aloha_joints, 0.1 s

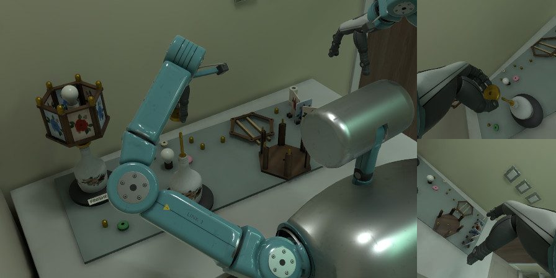R joints 165 41 -77 98 106 -111 61, 458 -190 383, 0 0 -100, 100 0 0, 96, tips 15 -12 123, 21 106 124, 4 106 125. L joints 152 46 -82 94 92 -100 48, 571 236 319, 0 0 -100, -100 0 0, 37, tips 15 -18 124, 24 -71 126, 6 -70 125. Torso joints 71. Base. Camera -288 578 927, 72 -35 -60, -47 -88 -5
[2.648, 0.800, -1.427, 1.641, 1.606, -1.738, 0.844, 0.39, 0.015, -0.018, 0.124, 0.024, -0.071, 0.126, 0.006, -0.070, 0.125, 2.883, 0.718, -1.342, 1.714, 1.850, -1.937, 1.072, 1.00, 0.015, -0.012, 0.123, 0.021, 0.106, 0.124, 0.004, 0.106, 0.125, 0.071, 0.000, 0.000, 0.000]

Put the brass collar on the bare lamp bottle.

[2.638, 0.812, -1.426, 1.663, 1.605, -1.733, 0.856, 0.24, 0.016, -0.032, 0.122, 0.023, -0.063, 0.124, 0.006, -0.064, 0.124, 2.883, 0.719, -1.342, 1.715, 1.850, -1.937, 1.073, 1.00, 0.015, -0.012, 0.123, 0.021, 0.106, 0.124, 0.004, 0.106, 0.125, 0.071, 0.000, 0.000, 0.000]
